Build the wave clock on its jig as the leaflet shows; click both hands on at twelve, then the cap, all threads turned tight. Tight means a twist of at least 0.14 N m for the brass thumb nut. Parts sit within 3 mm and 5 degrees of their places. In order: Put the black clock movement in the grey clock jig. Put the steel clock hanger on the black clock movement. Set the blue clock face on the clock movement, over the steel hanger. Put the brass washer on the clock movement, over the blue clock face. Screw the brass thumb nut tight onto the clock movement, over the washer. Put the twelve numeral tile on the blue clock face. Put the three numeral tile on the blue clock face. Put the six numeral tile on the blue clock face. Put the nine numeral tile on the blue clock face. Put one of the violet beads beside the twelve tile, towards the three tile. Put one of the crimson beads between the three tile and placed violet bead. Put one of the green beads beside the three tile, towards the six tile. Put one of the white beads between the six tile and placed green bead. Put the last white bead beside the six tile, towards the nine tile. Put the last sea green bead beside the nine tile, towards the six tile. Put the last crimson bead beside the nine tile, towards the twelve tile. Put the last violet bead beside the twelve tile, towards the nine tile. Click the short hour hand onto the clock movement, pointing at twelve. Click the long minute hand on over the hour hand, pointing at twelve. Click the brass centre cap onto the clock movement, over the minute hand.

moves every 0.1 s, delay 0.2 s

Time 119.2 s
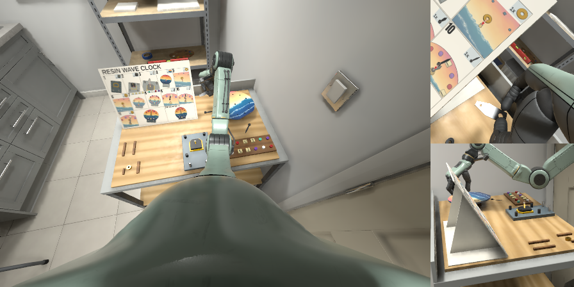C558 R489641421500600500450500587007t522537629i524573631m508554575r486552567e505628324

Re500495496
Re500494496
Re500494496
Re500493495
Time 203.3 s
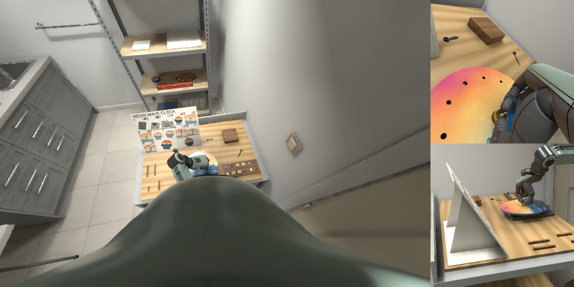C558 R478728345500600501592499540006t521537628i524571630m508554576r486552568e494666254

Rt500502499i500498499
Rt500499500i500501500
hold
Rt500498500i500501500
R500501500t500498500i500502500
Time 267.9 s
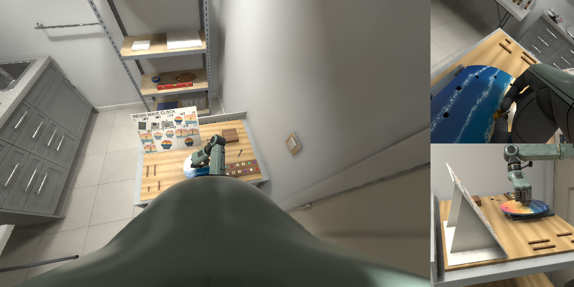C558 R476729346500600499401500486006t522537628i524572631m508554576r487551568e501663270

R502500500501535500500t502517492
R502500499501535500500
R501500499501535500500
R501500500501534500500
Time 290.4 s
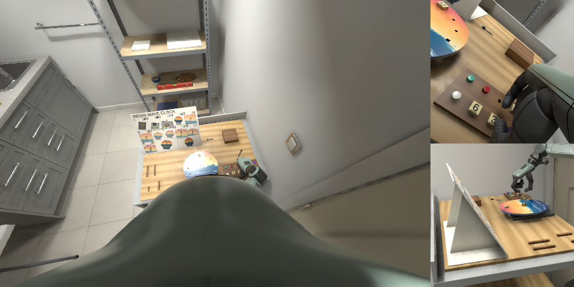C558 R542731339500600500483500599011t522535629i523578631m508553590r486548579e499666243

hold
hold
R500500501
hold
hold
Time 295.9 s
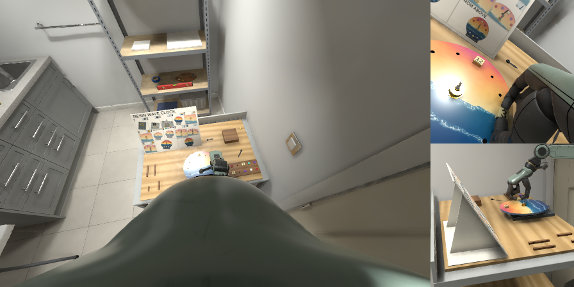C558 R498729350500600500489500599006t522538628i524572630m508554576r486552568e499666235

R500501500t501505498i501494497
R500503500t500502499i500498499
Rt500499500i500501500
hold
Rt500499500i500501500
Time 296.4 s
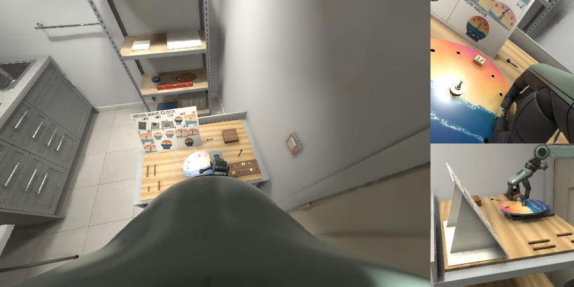C558 R498730350500600500489500599006t522538628i524572631m508554576r486552568e499666235

R500498500t500499500i500501500
R500491500t500497500i500503500
R501484500500501500500t500496500
R505486498500507500500t500498500i499503500m500499502r500499502
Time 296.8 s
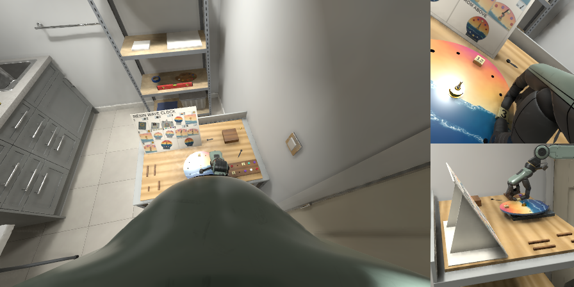C558 R498729350500600500489500599009t522536628i524574631m508554576r486552568e499666235

R510492496500513500500m500499507r500498506
R513498494500516500500t500501500m500498509r500497508
R514501494500518500500t500501500m500499509r500498508
R514503494500518499500m500500507r500499506
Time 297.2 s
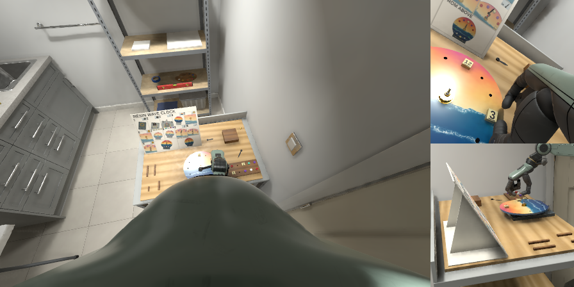C558 R502724349500600500503500600012t522533628i523578631m508553580r486550571e499666233

R514503494500518499500
R514502494500518500500m500501503
R515502494500519500500r500500501
R515502494500519499500
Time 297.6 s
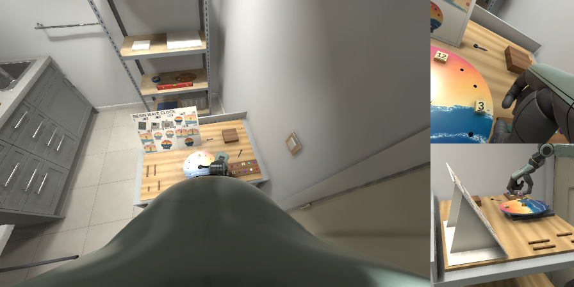C558 R508726346500600500531500595011t522534628i523578631m508552588r486549579e499665230

R514503494500518499500
R514503494500518500500
R514502495499518500500
R514502495499518499500
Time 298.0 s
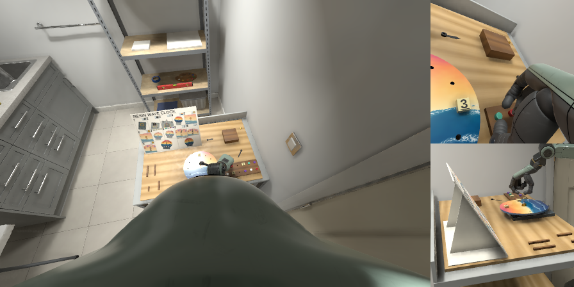C558 R515727343500600501557500582012t522534628i523578631m508553589r486549579e500665229

R514502494500518499500
R514502494500518500500
R514502494499518500500
R514503494499518500500
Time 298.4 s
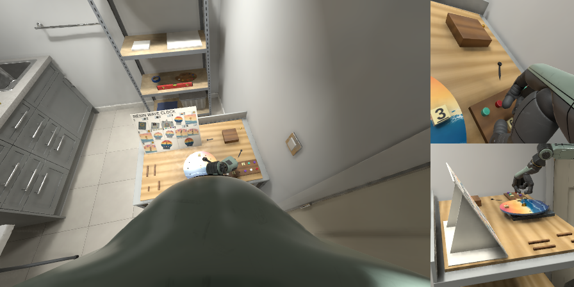C558 R521728341500600501578500563012t522534628i523578631m508553589r486549579e500666231

R514503494500519499500
R514502494500519499500
R514502495500517500500
R512502496499515500500
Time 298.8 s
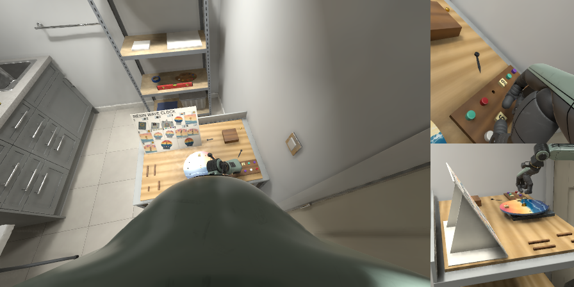C558 R527729338500600500593500538012t522534628i523578631m508553589r486549579e500666235

R509502496499512500500
R505500498
hold
R500500500500500499500
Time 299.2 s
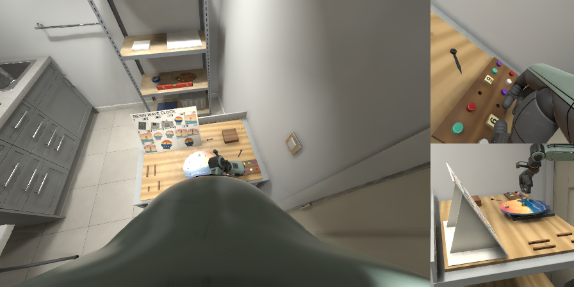C558 R532729336500600500598500518012t522534628i523578631m508553589r486549579e500666240

hold
hold
R500509500500503500500
R499518500500505500500
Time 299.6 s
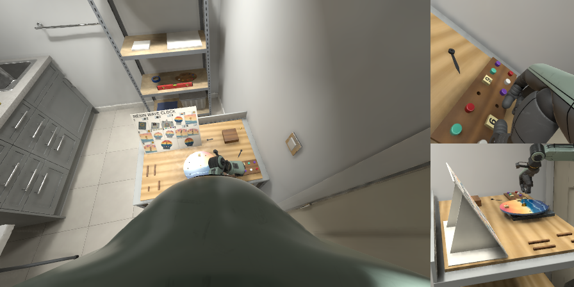C558 R532729336500600500598500518012t522534628i523578631m508553589r486549579e500666240

R499518500500504500500
R500514500
R500507500
hold
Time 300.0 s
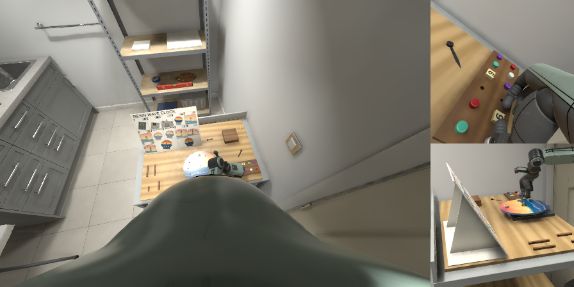C558 R532736336500600500599500512012t522534628i523578631m508553589r486549579e500666242

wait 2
Rt500501501i500498500
Rt501505501i501495500
Ri501495500
Rt500504500i501494500
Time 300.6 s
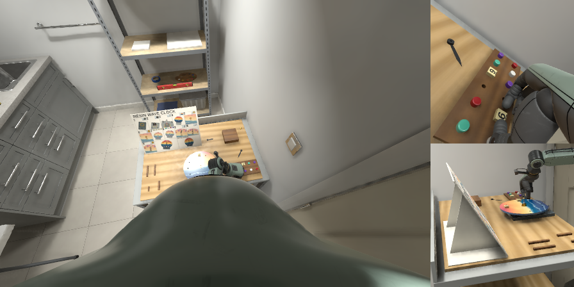C558 R532737336500600500599500512011t522534628i523578631m508553589r486549579e500666243

Ri501495500
Rt500497499i500499499
Rt500500498i500497498m500500499r500500499
Rt501504497i501495497m500499496r500500496
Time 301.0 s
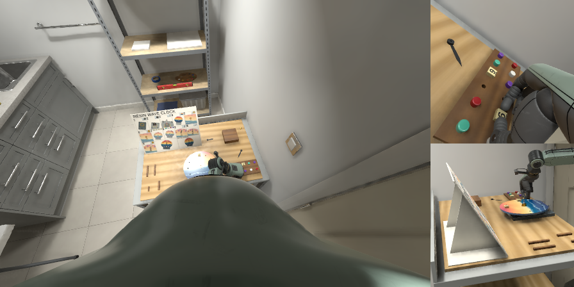C558 R532737336500600500599500512005t522538630i524572632m508553590r486549579e500666243

Rt500508497i501492497
Rt501508497m500500496r500500496
Rt500509497i501491496m500500496r500500497
Rm500500496r500500497
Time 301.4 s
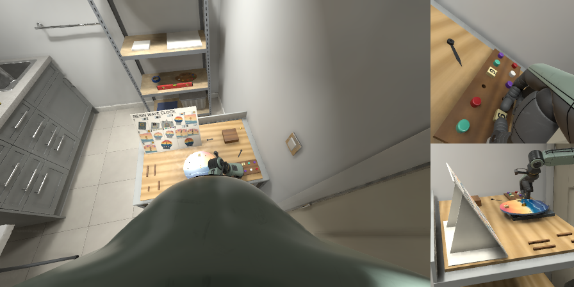C558 R532737336500600500599500512005t522537629i524571631m508552586r487549576e500666243

Rm500500496r500501497
Rt501509496m500500496r500501497
R500496500
R500492500m500500496r500501497
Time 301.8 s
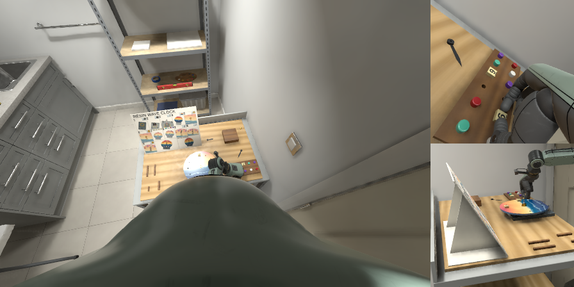C558 R532737336500600500599500512005t522537629i524571631m508552582r487549573e500666243

R500490500
R500487499
R499478499m500502499r500501498
R494471499
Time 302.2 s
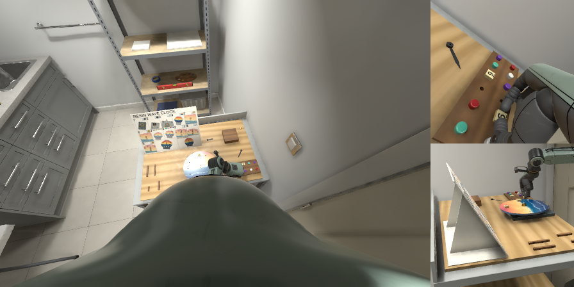C558 R532734336500600500599500512005t522537629i524571631m508552577r486551569e500666242

R477478495
R460491491
R451498489
R449500488499500501500
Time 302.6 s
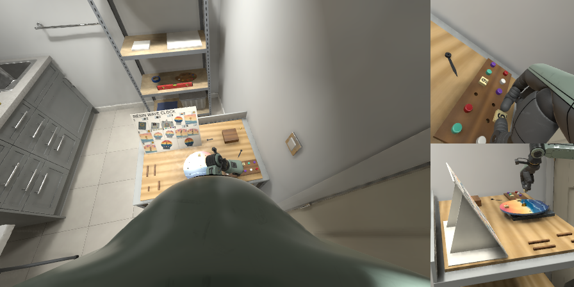C558 R527724335500600501599500512006t522537629i524571631m508554576r486551567e500666240

R449501488
R450501489
R450501489
R451501489499501501500
